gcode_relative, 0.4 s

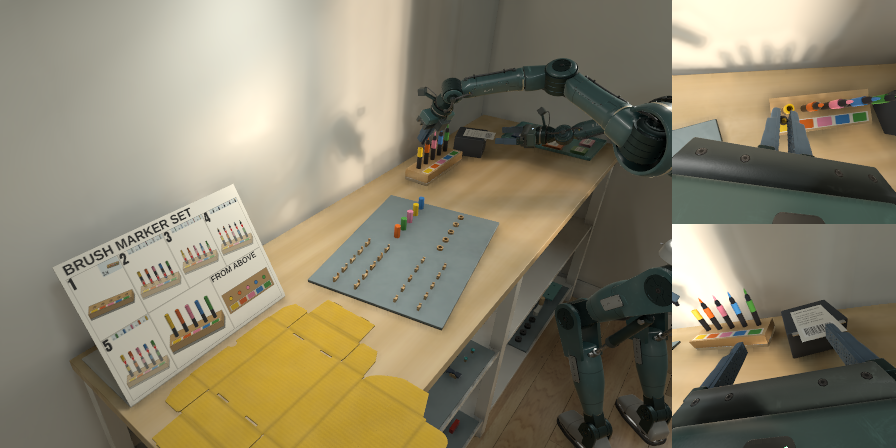R 654 209 108, 67 72 -18, 73 -68 0, 110. L 585 563 168, 47 15 -87, 30 -95 -1, 12. Base. Camera -836 1264 795, 82 -23 -53, -27 -96 0

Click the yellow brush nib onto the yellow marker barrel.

T2 G91 G1 X18.5 Y-4.1 Z-12.8 A0.1 B-0.4 C-1.2 S0.0
